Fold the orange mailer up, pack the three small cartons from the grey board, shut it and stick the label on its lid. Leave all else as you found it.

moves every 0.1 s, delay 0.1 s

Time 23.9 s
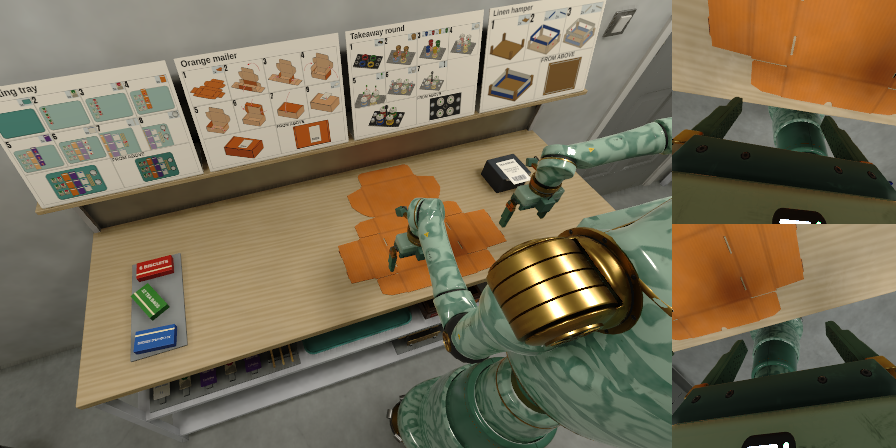C553 R628701406500600499597500525110e693616398 L550719381500600500597500525110e560669310

hold
L500499501
L502495507502501500500
L505488517505502499500e494498508
L508479528508504498500e488497514
L512471537510506498500e484495521
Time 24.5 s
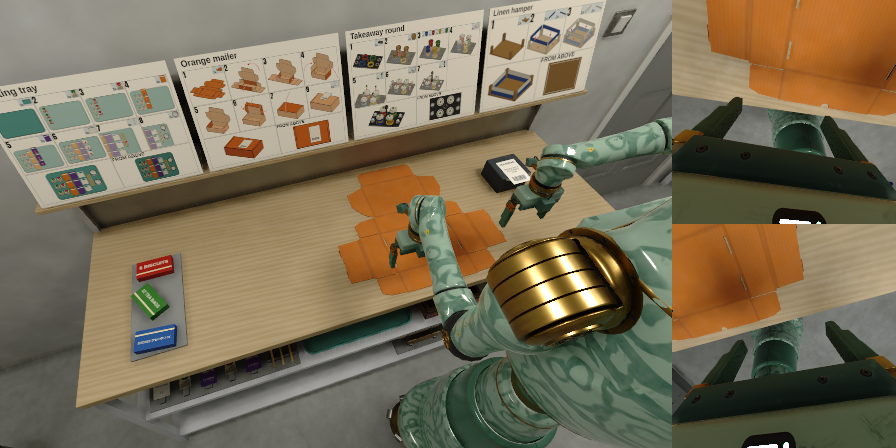C553 R628701406500600499597500525110e693616398 L552716386501600504597498523110e558668313

L516463544512507498500e482493527
L520455548513509497500e478489531
L524448548514511497500e475484535
L527443545514512497500e471479538
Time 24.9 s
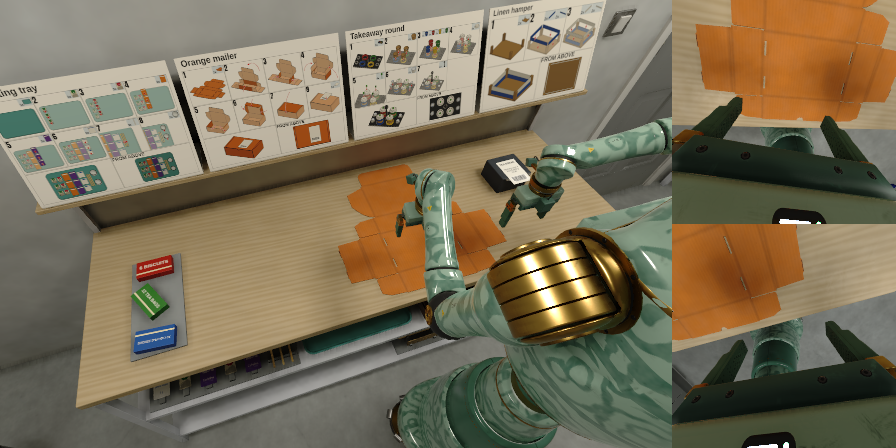C553 R628701406500600499597500525110e693616398 L558699405505598521599492511110e549663326

L528440539513513497500e468474539
L528441531511514498500e466469540
R500499499 L526443523508515499500e465462539
L521448514505514501500e464456537
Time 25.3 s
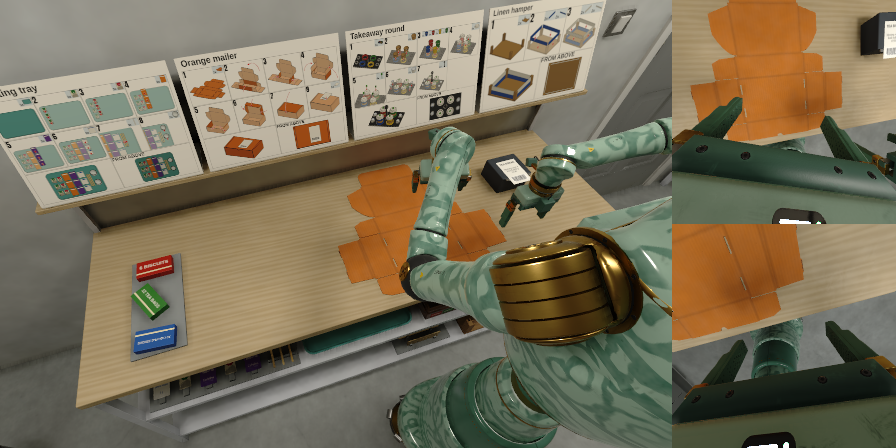C553 R628701406500600499597500525110e693616398 L569675421512593536599491491110e535651342

L514454505502512502500e464450533
L505462498499509504500e464446527
L495467493496506505500e464441522
L485473488493502506500e466439516
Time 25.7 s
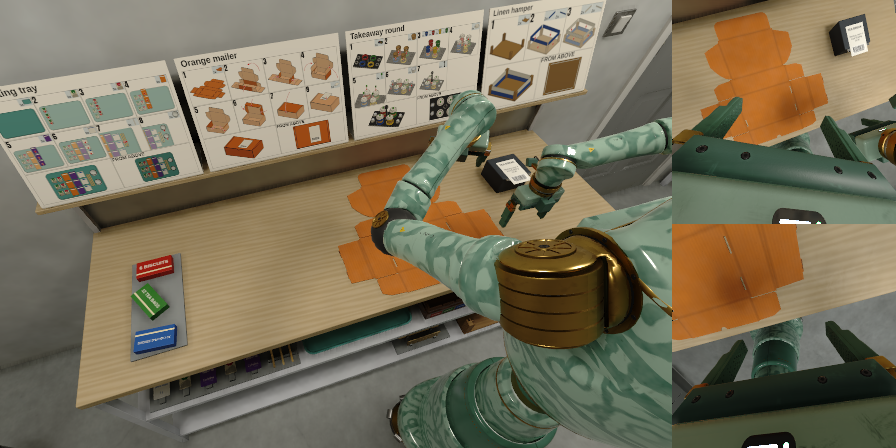C553 R628701406500600499597500525110e693616398 L573658423513593536597496476110e520629353

L476476485491498506500e468439509
L469478483490494505500e470439502
L464479481489491505500e473442496
L461480480489488504500e476446491
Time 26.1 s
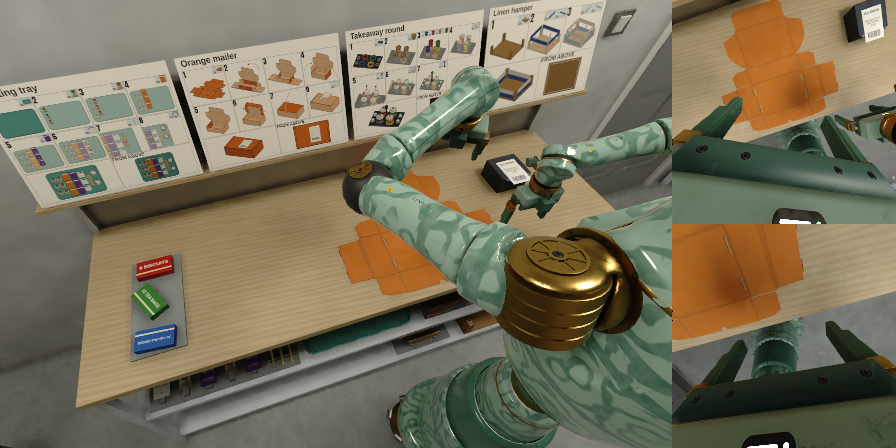C553 R628701406500600499597500525110e693616398 L563648416504597524598501481110e507604354

L461480479490486502500e479449487
L463480479490485501500e480454483
Re500501500 L466480479491484500500e484460482
L470483480492484499500e486466481
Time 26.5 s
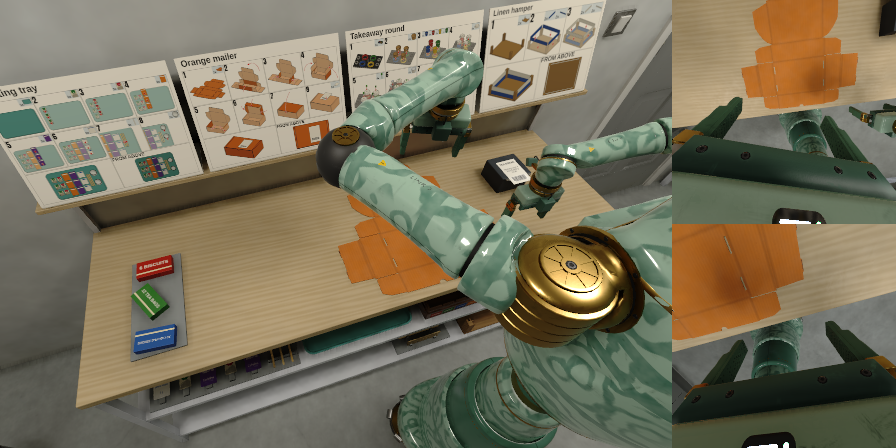C553 R628701406500600499597500525110e693616398 L547640408498599511600502501110e499585347

L476484482493486499500e489471482
L481486484494488498500e492478485
L485488487495490498500e493484487
L490491490497492499500e495489490
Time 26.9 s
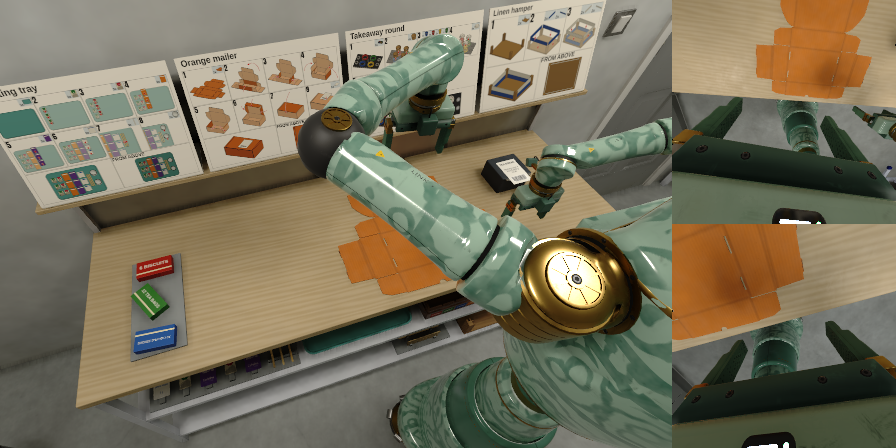C553 R628701406500600499597500525110e693616398 L538634400499600502598500520110e495576340

L494495494498495499500e497494494
Le499496497
L499499499
hold
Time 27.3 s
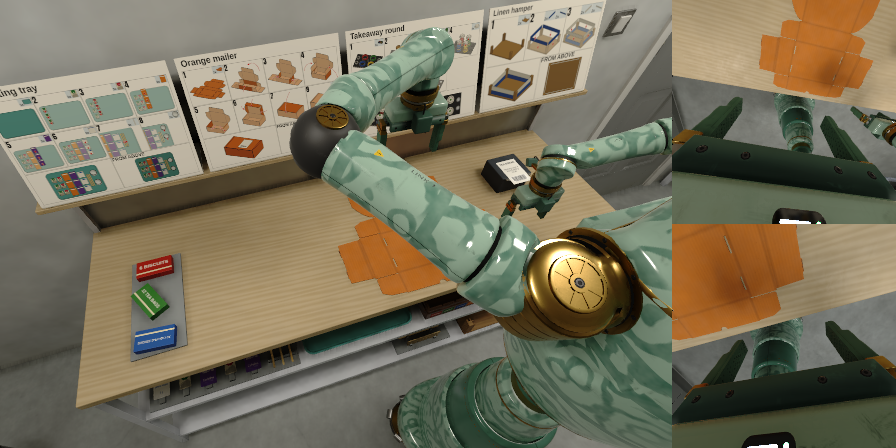C553 R628701406500600499597500525110e693616398 L536632398501600500596499526110e494574338

hold
hold
hold
R499499498499501501500
R498499496498503502500
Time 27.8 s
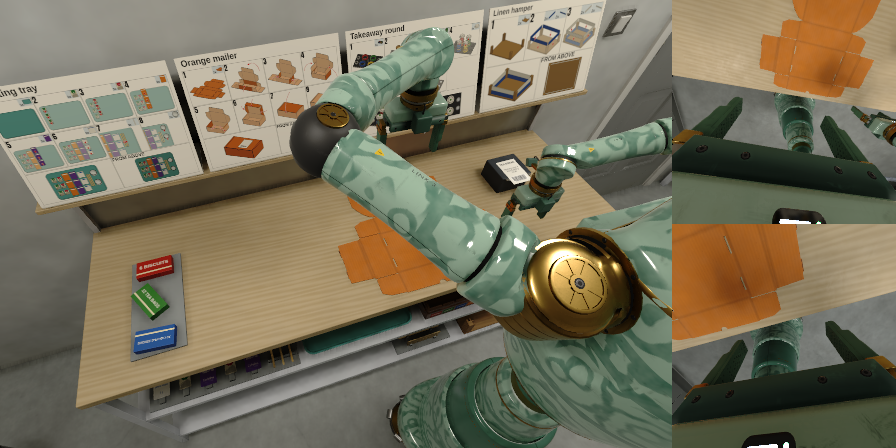C553 R628701406500600499597501524110e693616398 L535632398500600500597500526110e494574338

R496498494496506503500e501498500
R494497492495508504500e501496501
R492495490493510505500e501496501
R491494488491513505500e503497500
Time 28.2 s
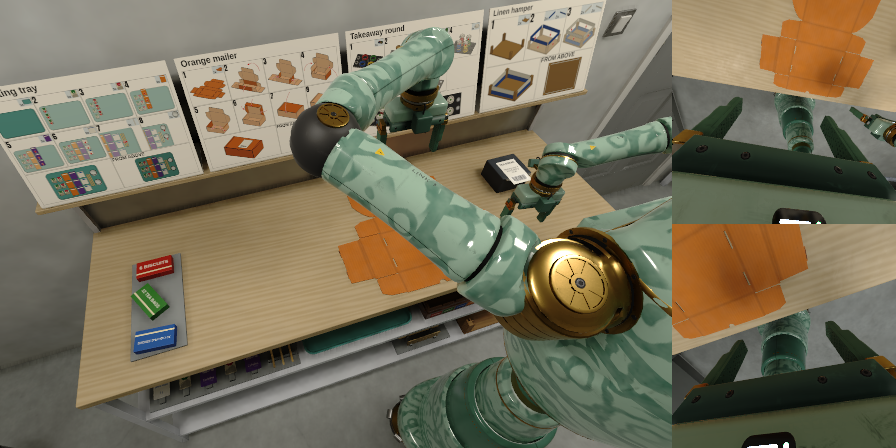C553 R626700403494599492599507513110e694615398 L535632398501600500597500526110e494574338

R489491487490515506500e504496500
R487489485488517507500e505496500
R484487484486520508500e506496499
R482484485484523508500e506496499
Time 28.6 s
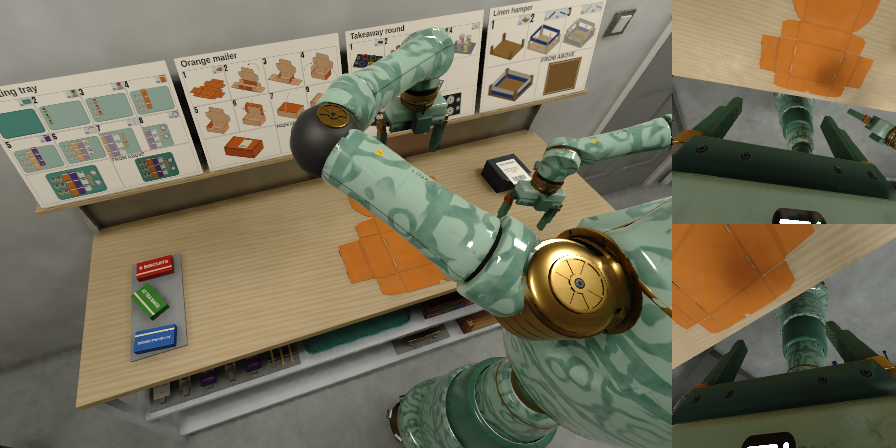C553 R620695397481596478598516486110e695613398 L535632398500600500597500526110e494574338

R480480486483525509500e506495499
R477477487481527509500e507495499
R475472490478529509500e507495499
R475469493476531508500e507495499
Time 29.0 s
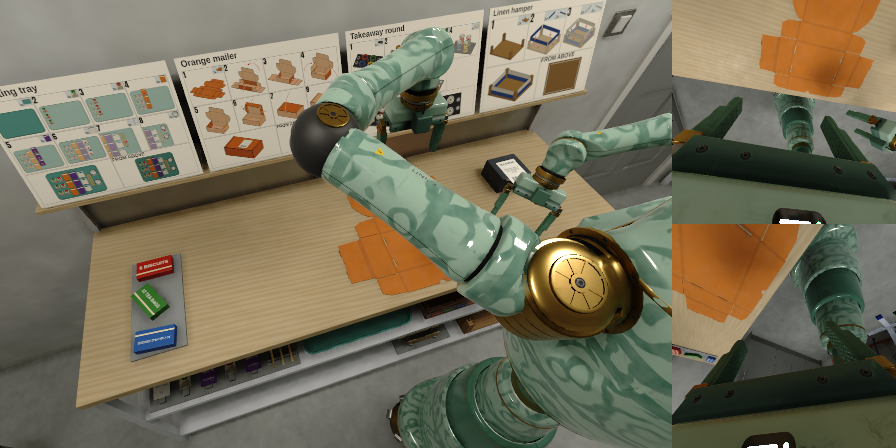C553 R611686391460584464582516446110e698611398 L535632398501600500597500526110e494574338

R474465497474534508500e509494498
R473461502471535508500e509494498
R474458509469537508500e508494498
R476457515466538507500e510494497
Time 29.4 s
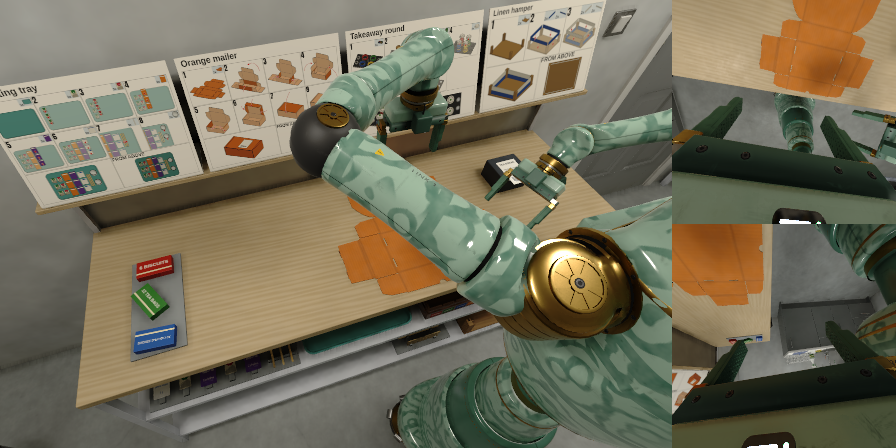C553 R600670392434564461544492411110e701608398 L535632398501600500597500526110e494574338

R478456522464538507500e509494497
R482457528462539507500e509495497
R486458534459539507500e509494497
R492461540457539507500e510495496
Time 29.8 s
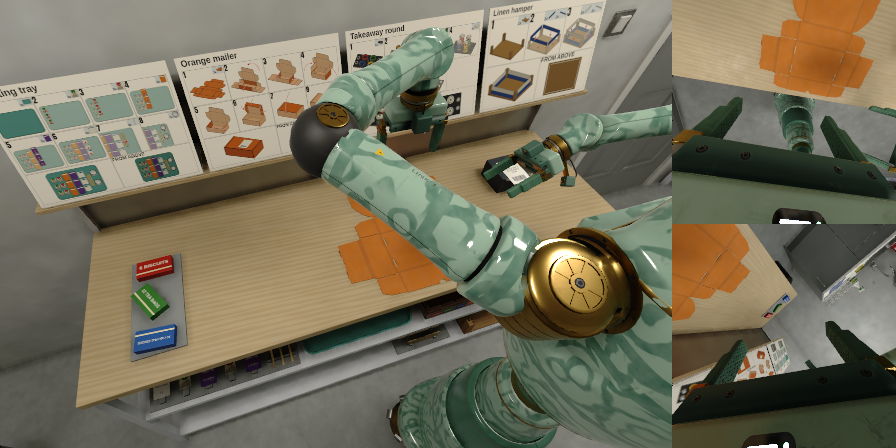C553 R592653403412540476496443418110e705605397 L535632398501600500597500526110e494574338

R498465544456539507500e511495495
R504471546454539507500e511495495
R510477546453538508500e511495495
R515483546452537508500
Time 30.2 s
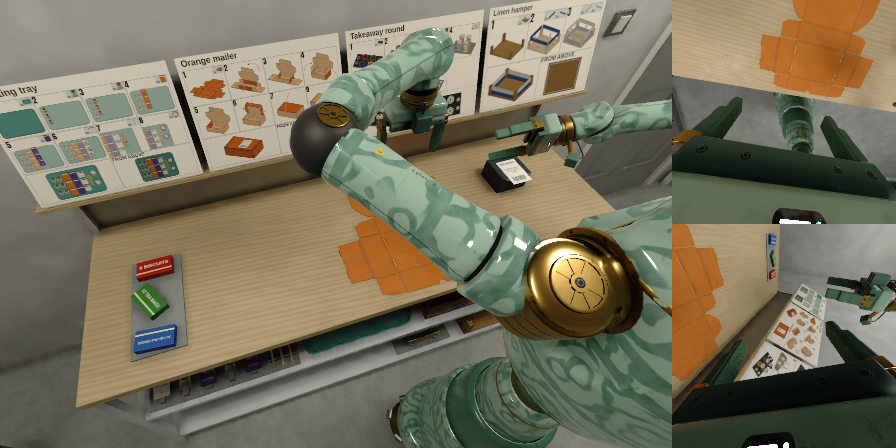C553 R592640422404527507472406482110e709602395 L535632398501600500597500526110e494574338

R520490543451537509500
R524496539451536509500
R528502533451535509500
R529507527451534509500e509494495
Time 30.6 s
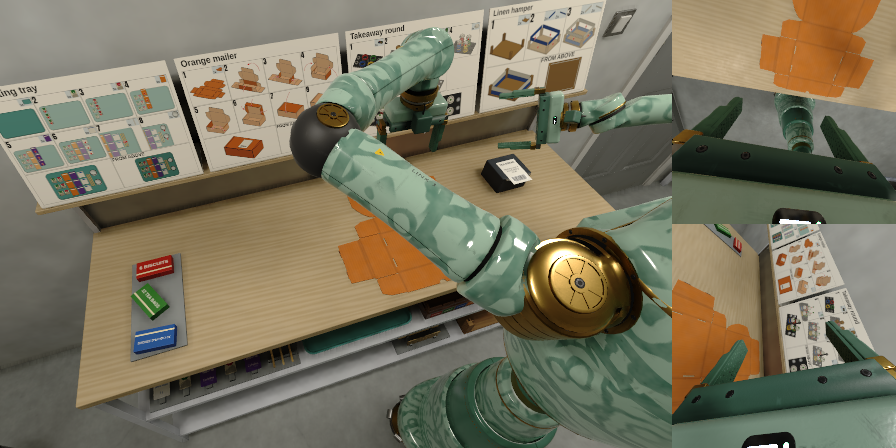C553 R601638438412533534493420559110e713598394 L535632398500600500597500526110e494574338

R530511519452533509500
R529514511453532508500
R528513507456532505500
R524512505461531499500
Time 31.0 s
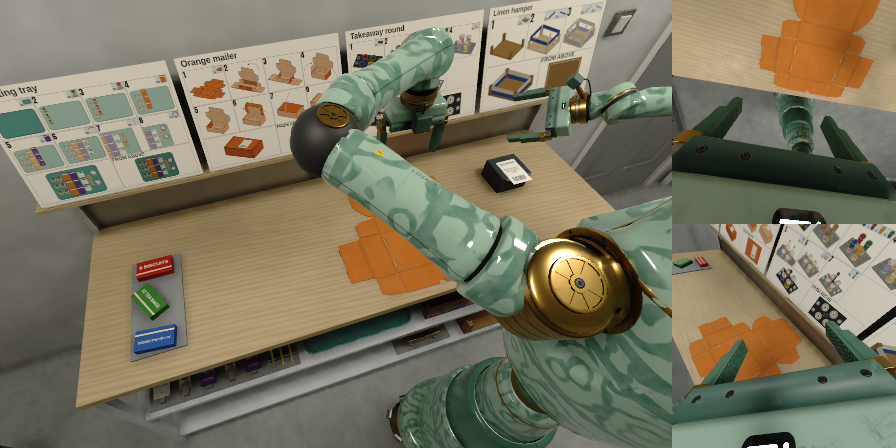C553 R613644445427553543536476590110e716596392 L536632398500600500597500526110e494574338

R521508503467528493500e492485506
R519504499471525491500e488484508
R519500494473524490500e487483508
R519497489475522489500e488483507
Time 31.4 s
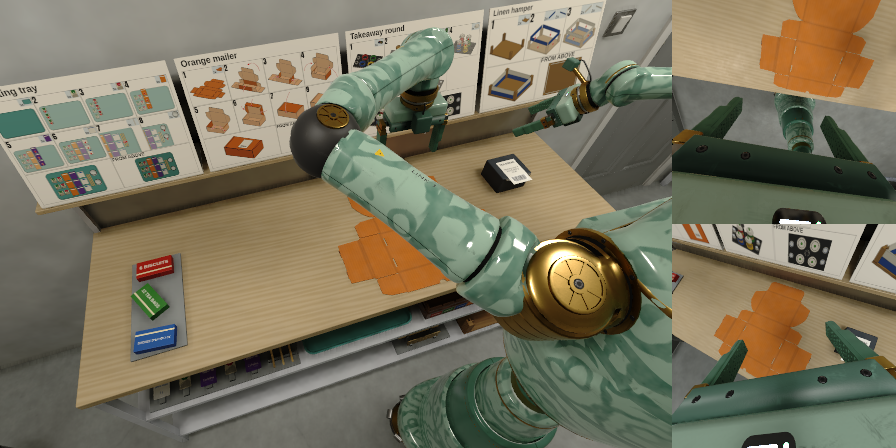C553 R622646445451579537567507574110e713590394 L535632398500600500597500526110e494574338

R518493485478520489500e489482506 Le500499500
R518491483480518489500e490482504
R516490481482516489500e489482504
R515487481485513489500e490483503
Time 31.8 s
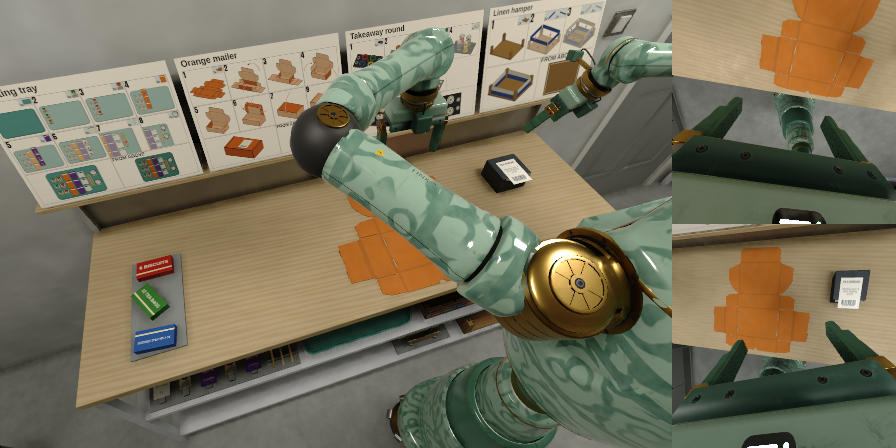C553 R630643438472594522586514549110e709583395 L535632398500600500597500526110e494574338

R513486482487511489500e490486503
R513486483488510490500e492488502
R511486485490509491500e492489502
R509486487492507492500e493488501
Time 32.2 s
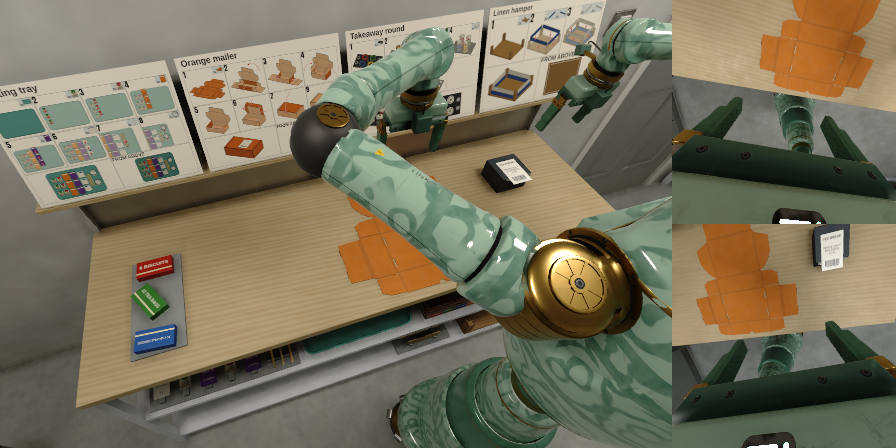C553 R635637431489599509594508534110e706577396 L535632398500600500597500526110e494574338

R508488489494505493500e494491501
R507489491495504494500e495494501
R505492492496503495500
R504493494497502496500
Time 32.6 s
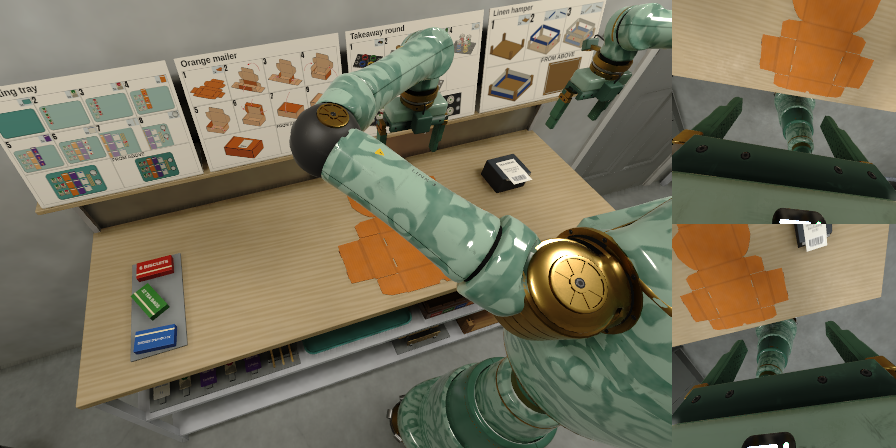C553 R638633427498600502596502527110e704574396 L535632398500600500597500526110e494574338

R503495496
R501498498499501499500
hold
hold
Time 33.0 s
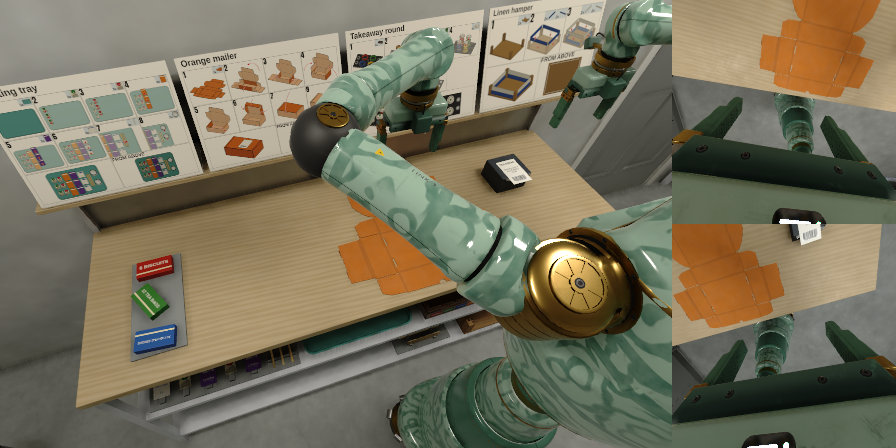C553 R639632426500600500597500526110e704573396 L535632398500600500597500526110e494574338

hold
R500500500
R500503500e501505500 L500503499e500504501
R500507500e501509501 L500507500e500508501
R501512499e501512501 L500512500e500512501
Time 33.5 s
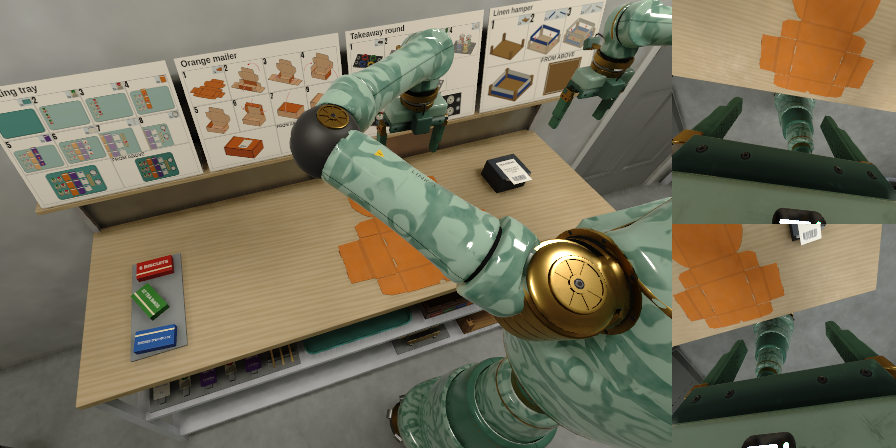C553 R639634426500600500597500526110e704575396 L535634398500600500597500526110e494575338

R501515500e501515501 L500515500e500515501
R500519500e500519501 L500519499e499519501
R500521499e500521502 L500521500e499522502
R500525499e501523502 L500525500e499523502
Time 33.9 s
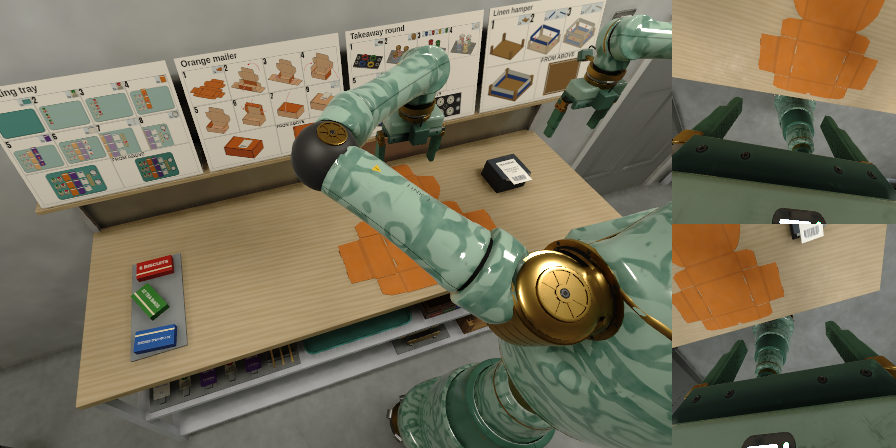C553 R639642426500600500597500526110e704582397 L535642398500600500597500526110e494583339

R500526500e501524503 L500526500e498524502
R500523500e501522503 L500523499e499522502
R500520500e501520502 L501520499e499520502
R500521499e501521502 L500521499e499521502
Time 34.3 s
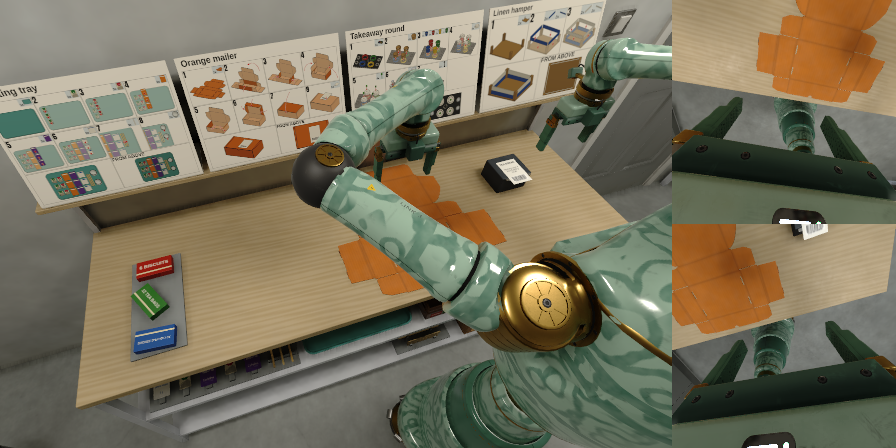C553 R639652426500600500597500526110e704592398 L536652398500600500597500526110e493592339

R500523499e501523503 L500523500e499523503
R500521500e501522503 L500521500e498523503
R500518500e500518503 L500518500e498519502
R500516500e500516502 L500516499e499516502
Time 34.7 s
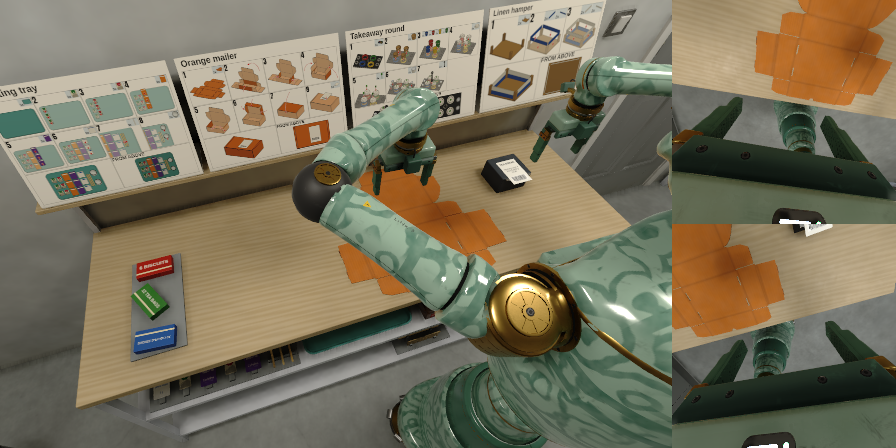C553 R639661426500600500597500526110e705600399 L535661398501600500597500526110e492601340

R500519499e501519503 L500518499e499518502
R501520499e501521503 L500520500e498521503
R500520500e501520503 L500520501e498520503
R500519500499500500500e501520503 L500520500e498520503
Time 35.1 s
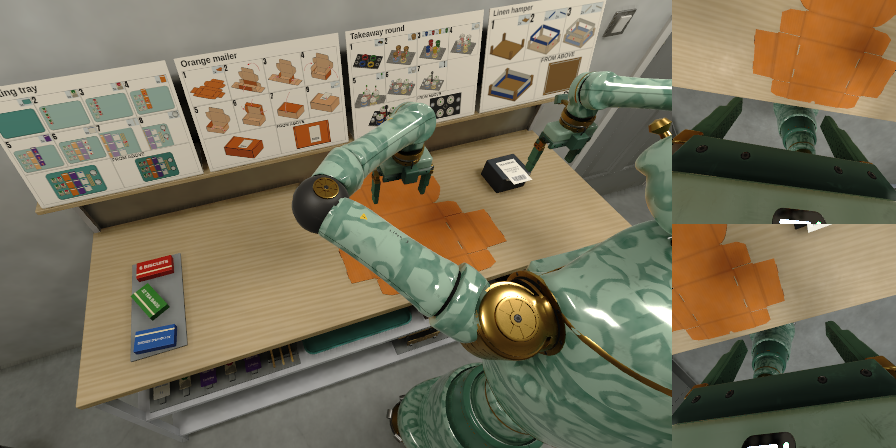C553 R639669426500600500597500526110e705608400 L535669399500600500597500526110e491609341

R500522500e501522504 L500522499e498522503
R500523500e501523504 L500523499499500500500e497524504
R500520500e502521504 L500520500e498521503
R500520500e502521504 L500520500e498522504
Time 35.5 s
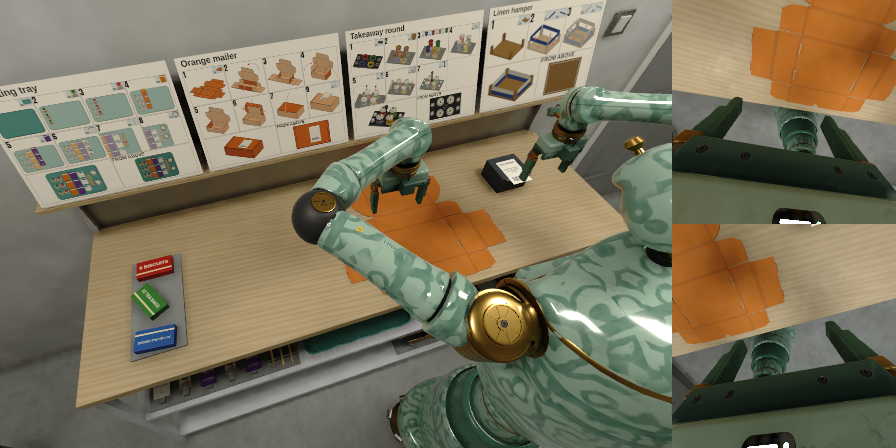C553 R639678427500600499597500526110e705618402 L535678399501600499597500526110e490618342

R500521499e502521504 L500521499e497522503
R500520499e502520504 L500520499e497520502
R500521500e502521504 L500521499e497521503
R501524500e502524505 L500523499e496524504
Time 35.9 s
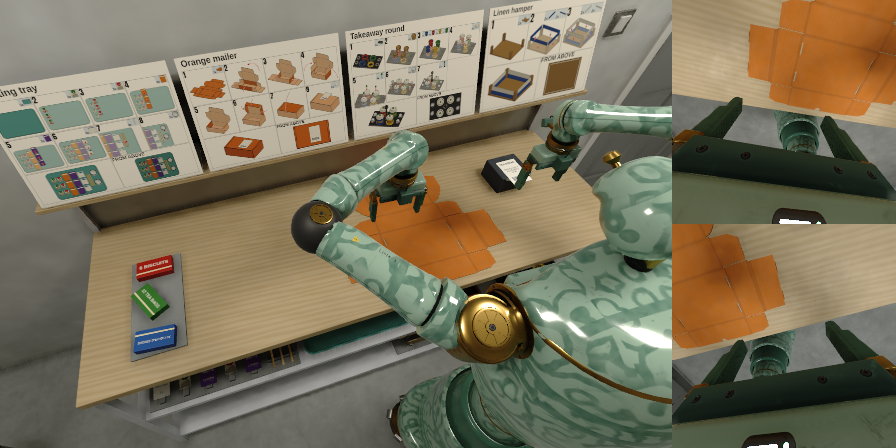C553 R639687427500600499597500526110e706626403 L535687398500600499597500526110e489627343

R500522499e502522505 L500522500e496523504
R500518499e502519504 L500519500e496519504
R500518499e501519505 L501519499e497519503
R501519500e502520505 L500518499e497519503
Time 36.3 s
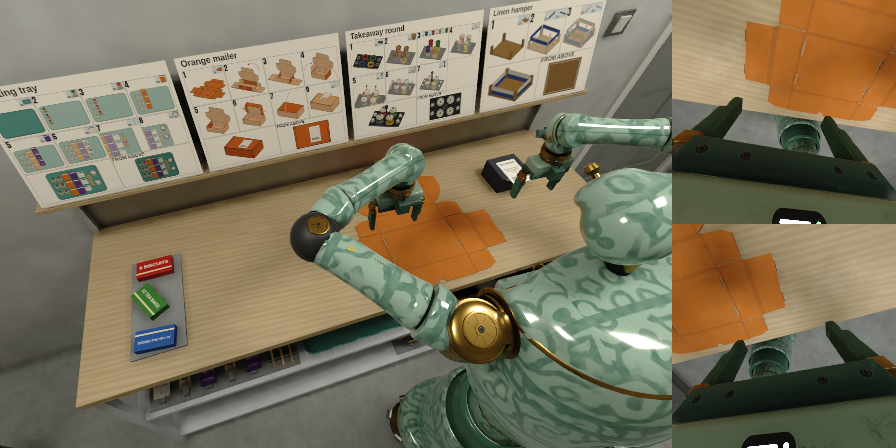C553 R639696426500600499597500526110e707635405 L535696398501600499597500526110e487636345

R500518500e501519505 L500518500e496518503
R500520499e502521505 L500520500e496521504
R500522499e502523506 L500522499e496524504
R500519500e502520505 L500519499e496521504
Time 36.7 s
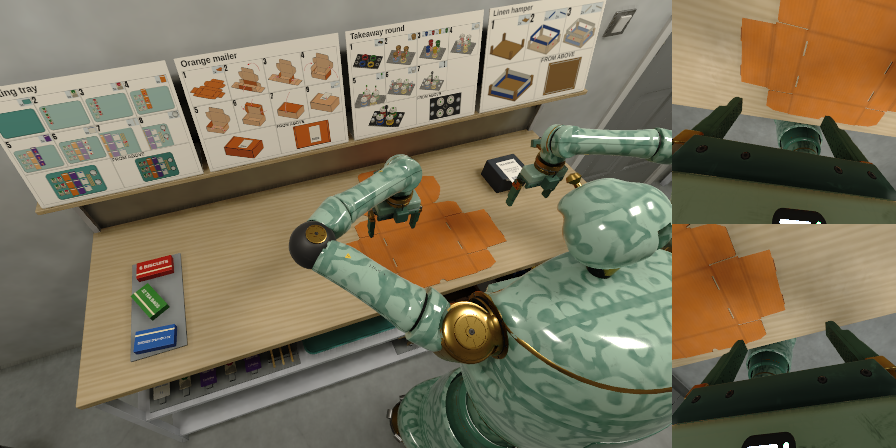C553 R639704426500600499597500526110e708644408 L535704398501600499597500526110e485645346

R500519499e502519505 L500519499e496520504
R501520499e502521505 L501519499e496521505
R500518499e502521505 L500518500e495521504
R500513499e502517504 L500514500501500500500e496517503
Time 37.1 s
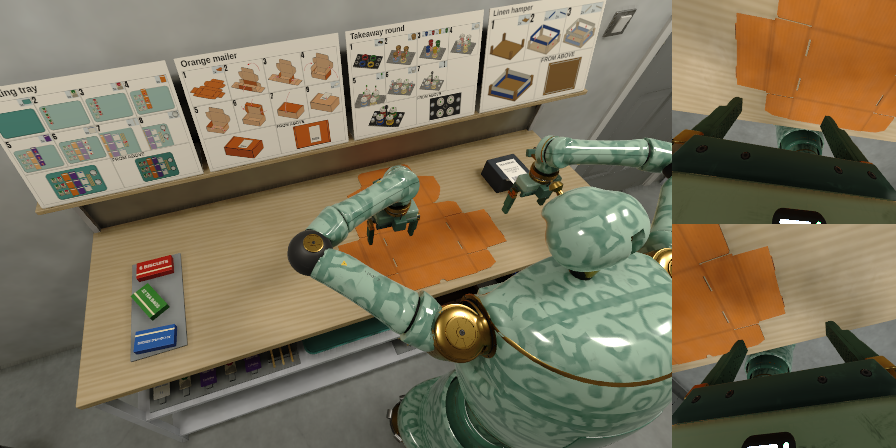C553 R639712426500600499597500526110e708653410 L535712398501600499597500526110e484654348

R500509499501500500500e501512503 L500509499e497512502
R501505499 L501505498e499508502
Le500502501
hold
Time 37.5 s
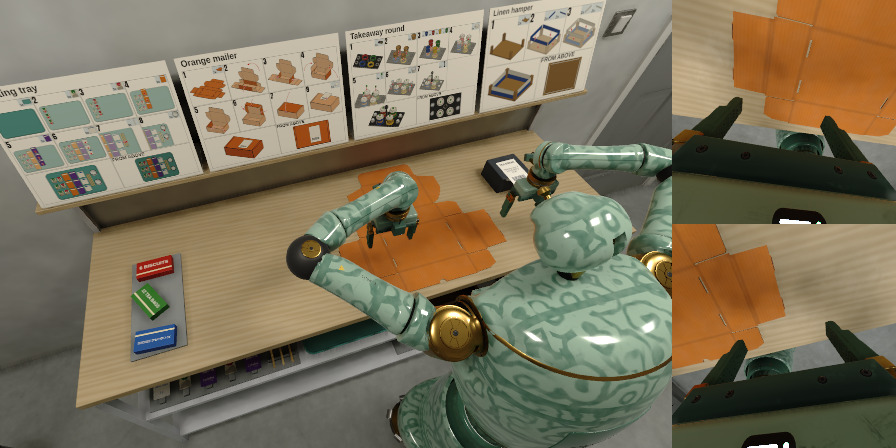C553 R639715426500600500597500526110e709656410 L536715398500600500597500526110e483657348

hold
hold
hold
hold
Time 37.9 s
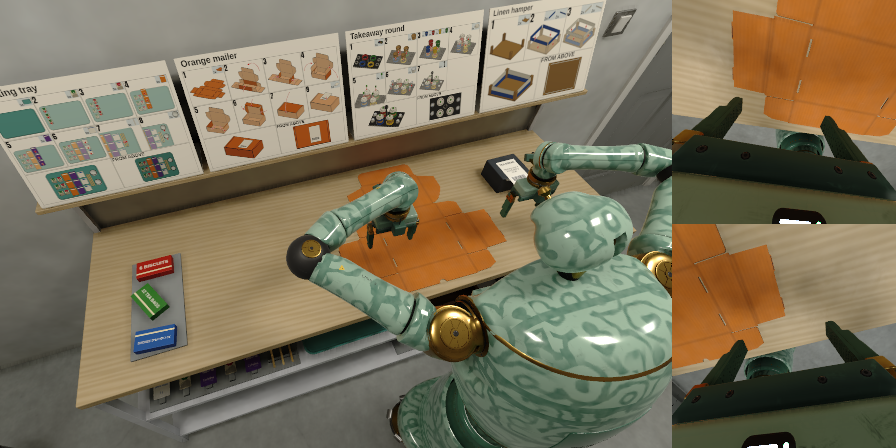C553 R639715426500600500597500526110e709656410 L536715398500600500597500526110e483657348

B495506502
B486515505
B479522508
B477524509
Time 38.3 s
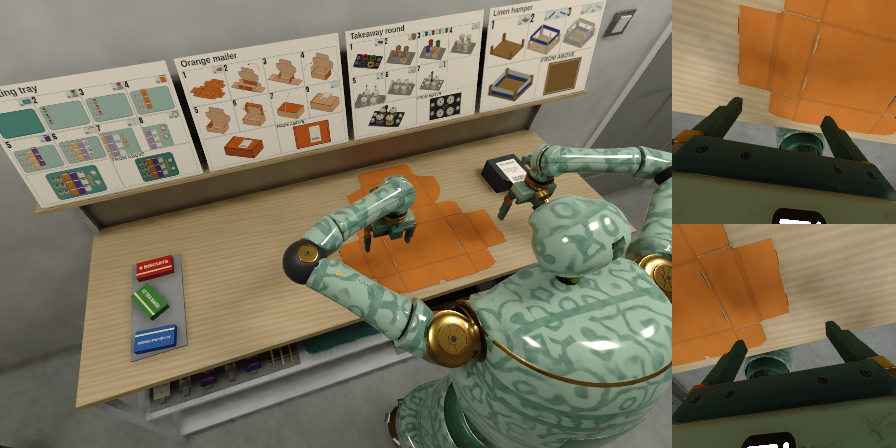C553 R634715420500600500596500527110e704656406 L531715391500600500596500527110e479657340

B481521507
B489512504
hold
hold
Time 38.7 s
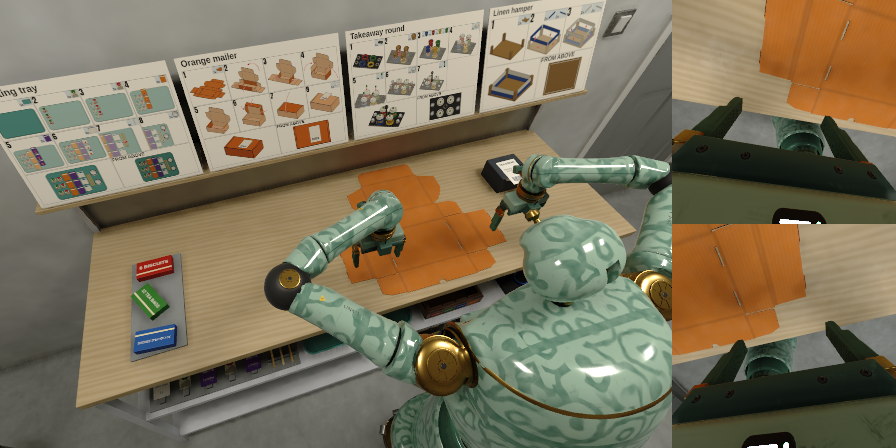C553 R628715414500600500596500528110e698656400 L525715383501600500596499529110e474657332

hold
hold
hold
hold
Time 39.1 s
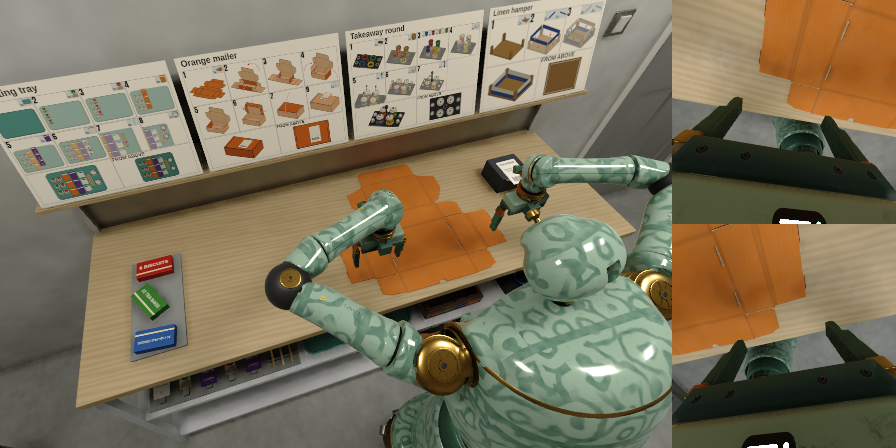C553 R628715414500600500596500528110e698656400 L525715383501600500596500529110e474657332

R501523496500500500460 L501517497500500500460
R501545492500500500460 L500534494500500500460
R501557491500500501460 L500543493500500500460
R502555492500500501460 L500542494501500500460
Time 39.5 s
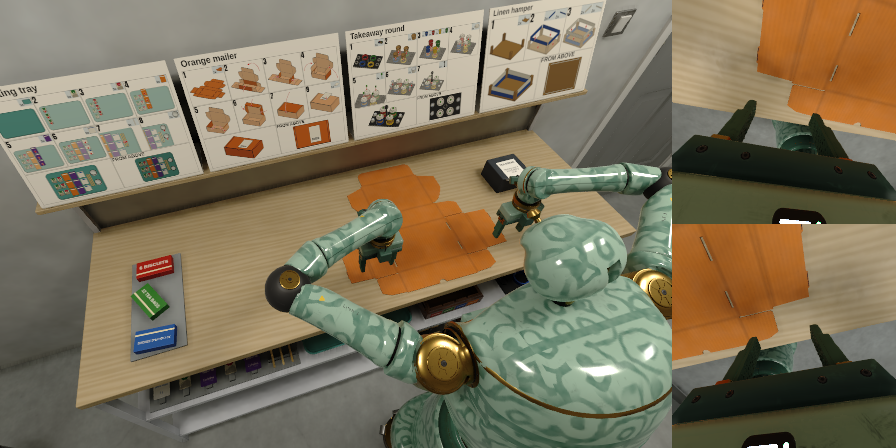C553 R628730412500600500596500528059e698664402 L525727382500600499596500529065e473663332

R502550492500500501460 L501541493501500500460
R501542495500500501469 L500539494500500500463
R500528497 L500535495
R500515499 L500529498
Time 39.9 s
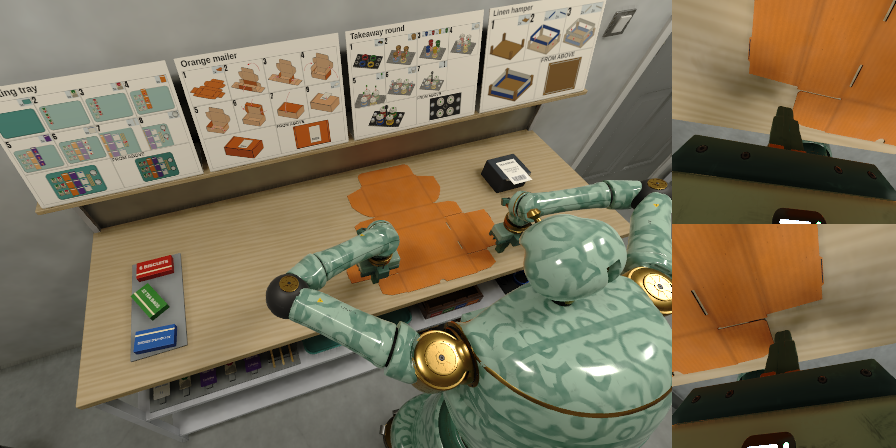C553 R629748410499600499596501528000e698674403 L526743379500600499596500529000e472672333

R500507499501500500500 L500520499
R500505500 L500512499
R500504500 L500507500
R500504499 L500505500
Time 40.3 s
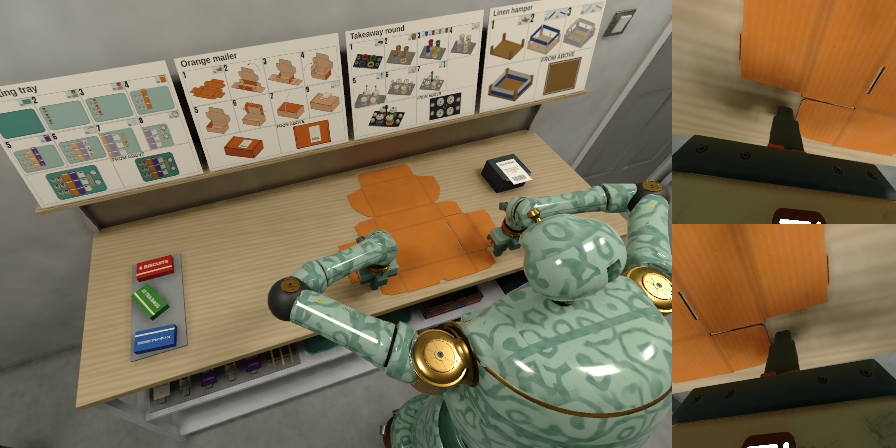C553 R629750410499600500596501528000e698675404 L526750379500600500596500529000e472676334

L500505500
L500504500
hold
hold
R498503499 L503502500
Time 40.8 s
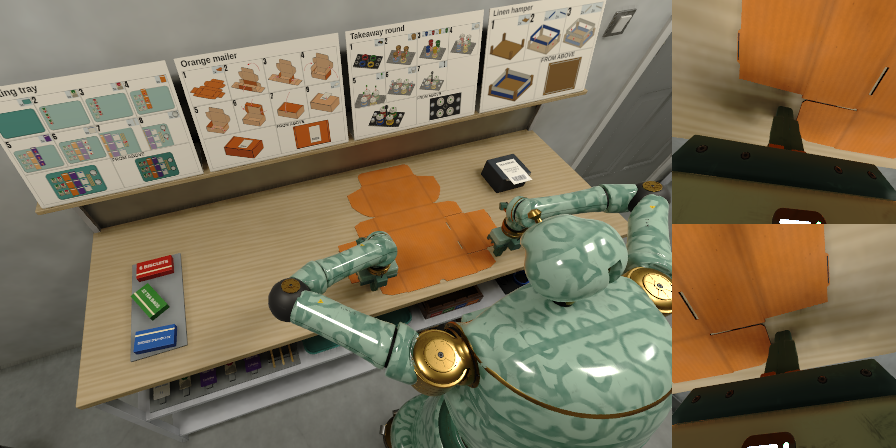C553 R629750410499600500596500528000e698675404 L526751379500600500596500529000e472676334

R495502498 L506502501
R492502497 L509502501
R491502497 L509502502
R492502498 L508502502
